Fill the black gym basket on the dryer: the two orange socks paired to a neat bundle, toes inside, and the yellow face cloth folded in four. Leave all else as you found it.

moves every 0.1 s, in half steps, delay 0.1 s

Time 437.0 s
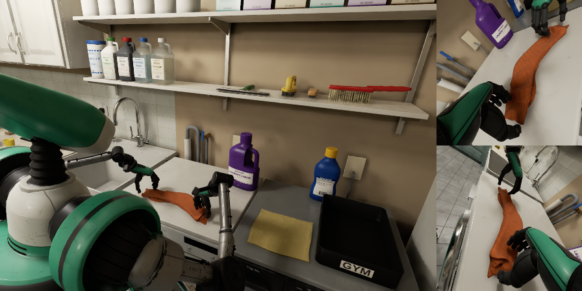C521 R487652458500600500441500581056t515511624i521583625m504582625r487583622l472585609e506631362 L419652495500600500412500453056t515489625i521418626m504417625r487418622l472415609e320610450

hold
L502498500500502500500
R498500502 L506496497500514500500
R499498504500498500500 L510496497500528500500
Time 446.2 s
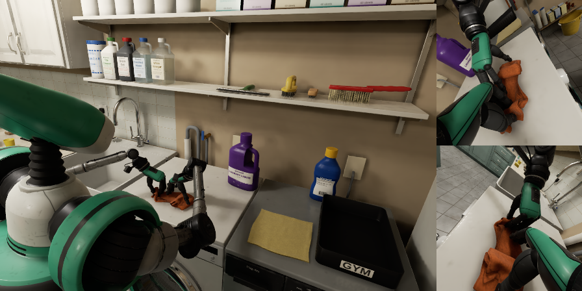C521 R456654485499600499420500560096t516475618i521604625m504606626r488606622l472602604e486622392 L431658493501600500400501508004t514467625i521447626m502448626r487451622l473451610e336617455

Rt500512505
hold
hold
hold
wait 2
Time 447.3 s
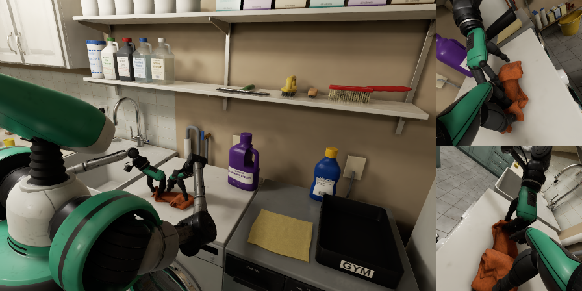C521 R457648485500600499420501560096t515487623i521602626m504606625r488607622l472604602e487620393 L432656493501600500400501508004t514466625i521447626m502448626r487451622l473451610e336616455

R559446456500524500500 L529454488500506500500
R570462446500528500500e559508446 L529460488500506500500
R574472446500530500500e559508440 L529466488500506500500
R572476446498532500500e551510441 L529468488500506502500
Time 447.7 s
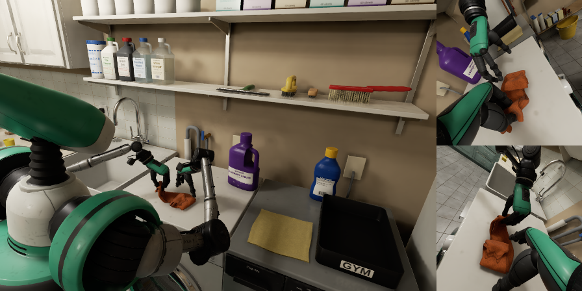C521 R469638476501600500433500574096t515487623i521602626m504607625r488607622l472604602e496621385 L437647491501600500401501512004t514466625i521447626m502448626r487451622l473451610e341615458

R571476444498532500500 L529470488500508500500
R573474444498532500500 L529474488500508500500
R575474444498532500500 L531480488500506500500
R574476446498534500500 L534486485500506500500
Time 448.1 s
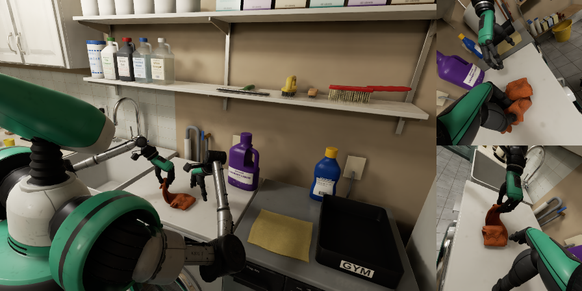C521 R482633466500600500449500586096t515487623i521602626m504607625r488607622l472604602e506623372 L443642489501600500401501517004t514466625i521447626m502448626r487451622l473451610e347614460

R573480444498540500500 L536496485500508500500
R575482444500546498500 L540506485500510500500
R575484444500550498500e532490433 L542516482500510500500
R573484444498552500500e530484436 L542524482500510500500
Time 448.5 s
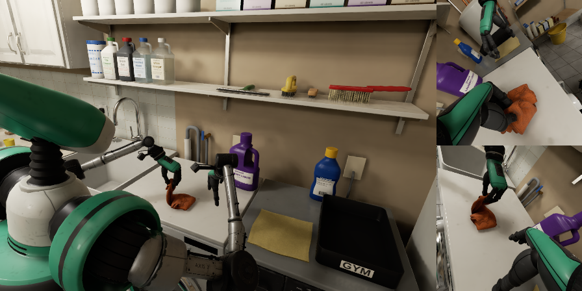C521 R500628452500600500481500598096t515487623i521602626m504607625r488607622l472604602e513623359 L452641485500600499403501523004t515466625i521446626m502448626r487451622l473451610e354614461

R572484446498552500500 L538530485500510500500
R568486449498552500500 L536536485500508500500
R557490458500548498500 L529538488500506500500
R542496468500544498500 L519540493
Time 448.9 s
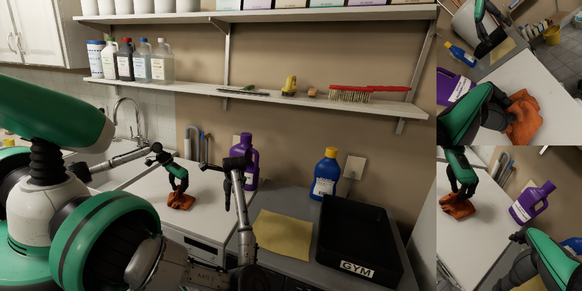C521 R515625441500600500519500598096t515487623i521602626m504607625r488607622l472604602e518621347 L460648482500600499405500530004t515466625i521446626m502448626r487451622l473451610e362616461

R526498480498530500500 L508528497
R509500493498512500500
L500504500
R498500500
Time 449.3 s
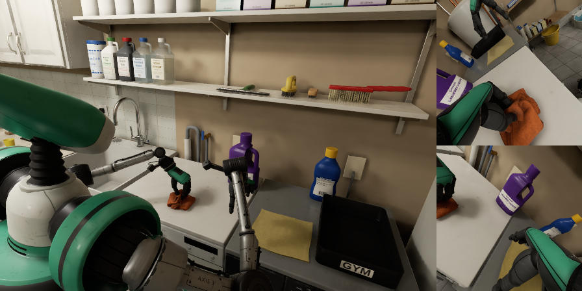C521 R520625438500600499536501593096t515487623i521602626m504607625r488607622l472604602e519620343 L461653481500600499405501530004t515466625i521446626m502448626r487451622l473451610e364618460

L500502500
hold
hold
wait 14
L509488489502506500500
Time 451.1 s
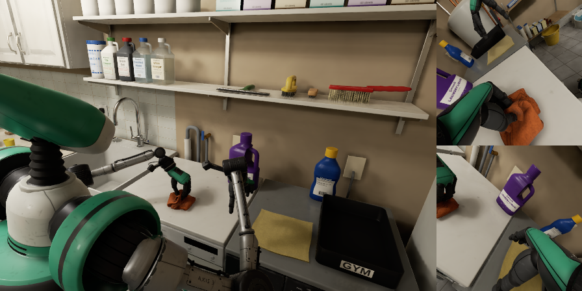C521 R520625438500600499536501593096t515487623i521602626m504607625r488607622l472604602e519620343 L461653481500600499405501530004t515466625i521446626m502448626r487451622l473451610e364618460

L515478478502514500500
L519490473502516500500
L515510478500512502500
L509514489500506502500m503516491
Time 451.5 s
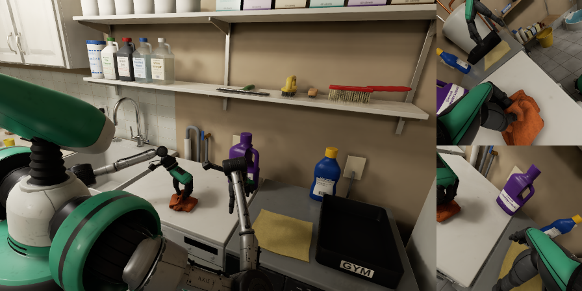C521 R520625438500600499536501593096t515487623i521602626m504607625r488607622l472604602e519620343 L464651477500600500408500538004t515466625i521446626m502448626r487451622l473451610e366617460

L504506497500502500500i498527486
hold
hold
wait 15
L500500498497500494500t505455475i498525487m501515492r500501500l499499500
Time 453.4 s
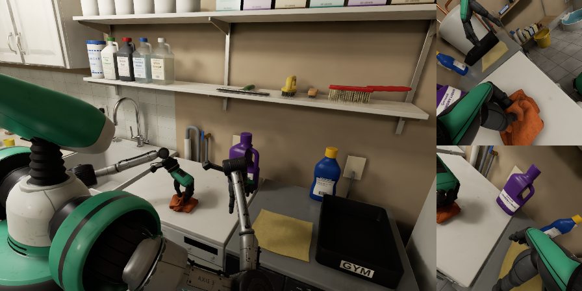C521 R520625438500600499536501593096t515487623i521602626m504607625r488607622l472604602e519620343 L465652477500600500408500540004t516466625i521446626m504448627r487451622l473451610e368618459

L500498498496500488500t502472488i499509495m500501497r499490501l496489502
L500498500494500487500t500505499i500483500m499484499r499473501l497475502
L502498500494500489500t499525500i500475500m499472500r500470500l500468500
L506498497494500489500t499531500i500475499m500476499r501476498l503475498
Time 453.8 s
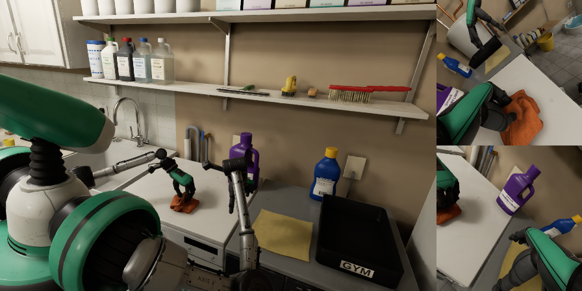C521 R520625438500600499536501593096t515487623i521602626m504607625r488607622l472604602e519620343 L465652476508600497409508540013t516466624i521437626m504438626r486433624l469433612e366620459

L509500493494500489500t500525499i500482499m500482499r501488498
L515498490497500490500t500508499i500492499m500493499l502495498
L521496489497502492500t500499500i500498500
L528496486r500499500
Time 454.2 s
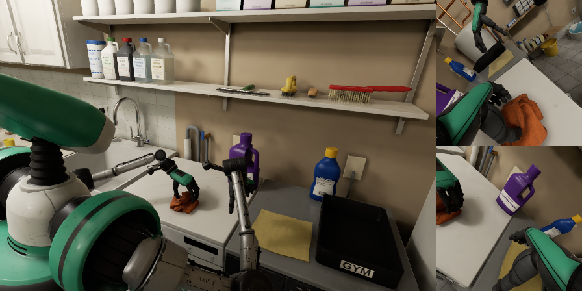C521 R520625438500600499536501593096t515487623i521602626m504607625r488607622l472604602e519620343 L468651475515599494410516539063t515493624i521415625m504415625r487416622l473414609e365622457

L532498484l500499500
L534498481
L534496481e522492501
L532494482
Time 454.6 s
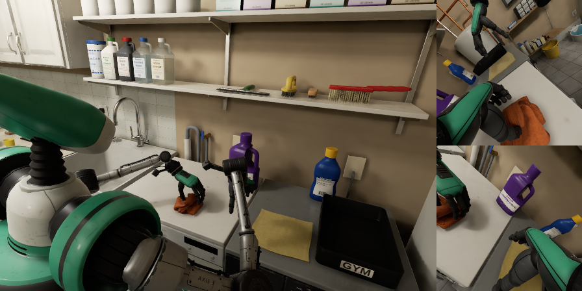C521 R520625438500600499536501593096t515487623i521602626m504607625r488607622l472604602e519620343 L475651471516598493410517540061t515491624i521415625m504415625r487415622l473413609e370622457

L530492484
L526486486
L522480487502498502500
R500498500500502500500 L511464492506498513500
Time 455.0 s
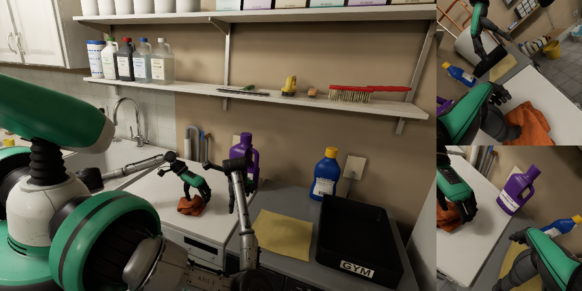C521 R520625438500600499536501593096t515487623i521602626m504607625r488607622l472604602e519620343 L481649468516598493410517540060t515491624i521415625m504415625r487415622l473413609e375620457

R498500502502504500500 L498448500509498525500
R485502510502506500500 L462450519509488523500
R472506520500506500500 L430464535506476513500
R465504527500506500500 L408476549503468506500
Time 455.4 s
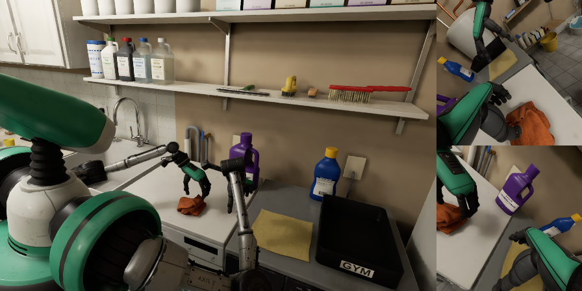C521 R519625439500600500538500592096t515487623i521602626m504607625r488607622l472604602e518621344 L479641469503600499407503537060t515491624i521415625m504415625r487415622l473413609e378613460

R463504527500506500500 L402482549500468502500
R465506525500506500500 L402486549498468500500
R465508525500506500500 L405486547498468500500
R467506525500506500500 L405486547498468502500e411486496
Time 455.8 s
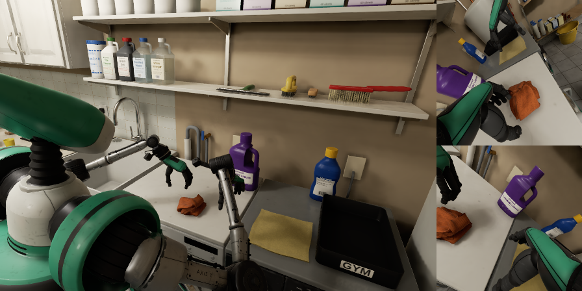C521 R511626444500600500542500591096t515487623i521602626m504607625r488607622l472604602e516622350 L459637480501600500401501514060t515491624i521416625m504415625r487415622l473413609e359613462

R467506527500504500500 L406486549500470502500
R465506527500504500500 L404486549500470500500
R463508527500506500500 L406488549500468500500
R454512534500506500500 L411486546498466500500
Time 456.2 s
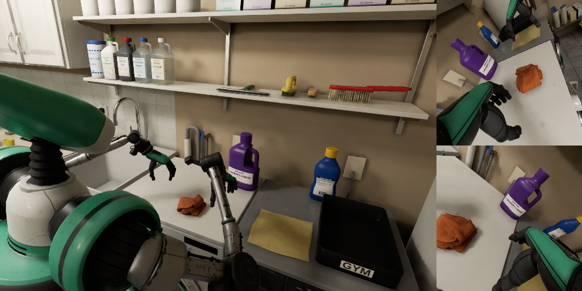C521 R503628450500600500546500589096t515487623i521602626m504607625r488607622l472604602e514623357 L436634491501600500401501488060t515491624i521416625m504415625r487415622l473413609e340611460

R443518544500504500500 L419486541498464500500
R430526554500504500500 L426486536500462502500
R421532559500504500500 L430486535500460502500
R417532561 L434486535500460500500
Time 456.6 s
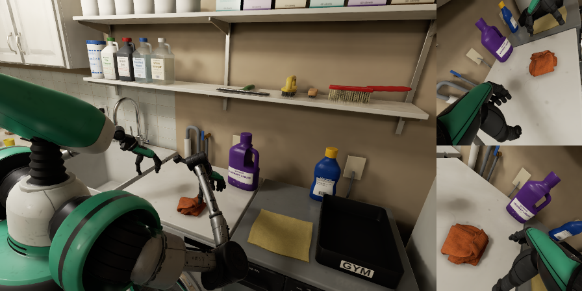C521 R491633460500600499549501587096t515487623i521602626m504607625r488607622l472604602e508625368 L420631500500600500407501462060t515491624i521415625m504415625r487415622l473413609e326606455

R417532561502504500500 L434486533500460500500
R417532561 L434486533500460500500
R419532561500504500500e457486556 L436486533500460500500
R430528552e470476548 L445488527500466500500
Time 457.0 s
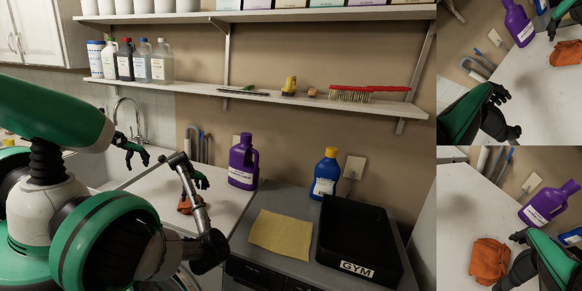C521 R473640473500600499551501586096t515487623i521602626m504607625r488607622l472604602e497626380 L406628507501600500423501437060t515491624i521416625m504415625r487415622l473413609e316600451

R447520541502502500500e474482536 L456490522500474500500
R471512522 L475494511500484500500
L492496503
hold
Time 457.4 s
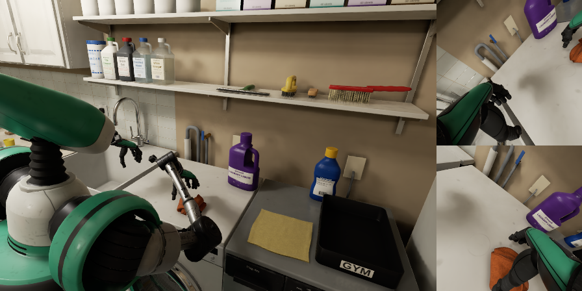C521 R464643481500600500552500585096t515487623i521602626m504607625r488607622l472604602e491623388 L398626511501600500434501425060t515491624i521415625m504415625r487415622l473413609e311595448

hold
L500500500
hold
hold
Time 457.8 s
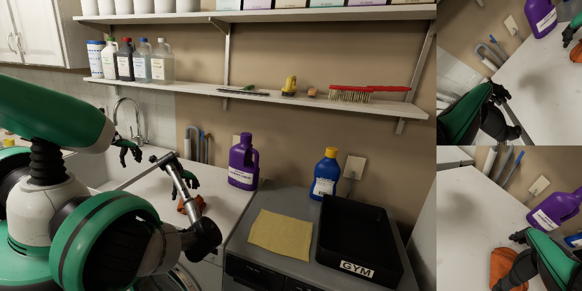C521 R464643480500600500552500585096t515487623i521602626m504607625r488607622l472604602e491623388 L398626511501600500434501425060t515491624i521415625m504415625r487415622l473413609e311595448

hold
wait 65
R522504517
R545510536
R561512546
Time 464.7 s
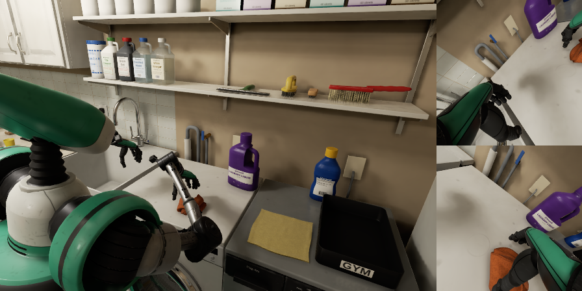C521 R465644482500600500552500585096t515487623i521602626m504607625r488607622l472604602e491623388 L398626511501600500434501425060t515491624i521415625m504415625r487415622l473413609e311595448

R563516546
R556520527
R547526504
R541516487
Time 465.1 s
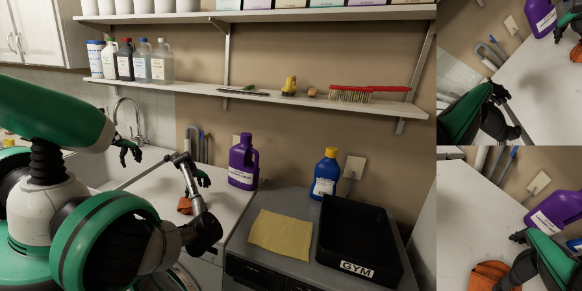C521 R478647490500600499552501585096t515487623i521602626m504607625r488607622l472604602e492620390 L398626511501600500434501425060t515491624i521415625m504415625r487415622l473413609e311595448

R537502477
R535486473
R535480473
R537484471e531496474
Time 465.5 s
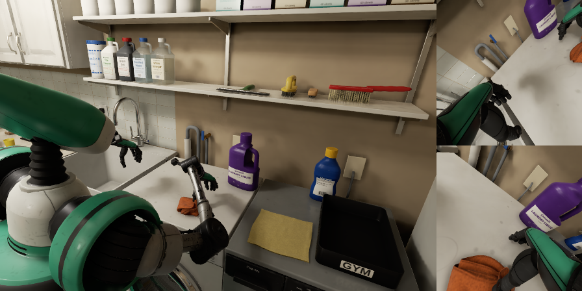C521 R486648486500600500552500585096t515487623i521602626m504607625r488607622l472604602e496622385 L398626511501600500434501425060t515491624i521416625m504415625r487415622l473413609e311595448

R540492468
R542504468
R540512468
R536508467
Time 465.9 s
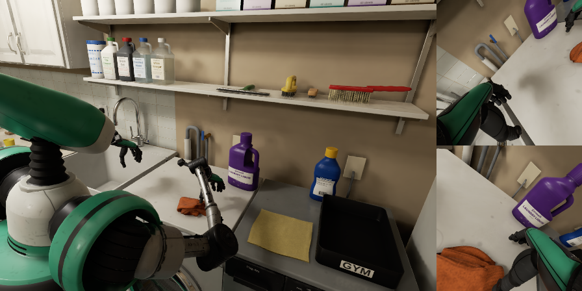C521 R494647480500600500552500585096t515487623i521602626m504607625r488607622l472604602e502622379 L398626511501600500434501425060t515491624i521415625m504415625r487415622l473413609e311595448

R526498468500496500500
R499482476500490500500
R466470484500488500500
R434474493498488500500
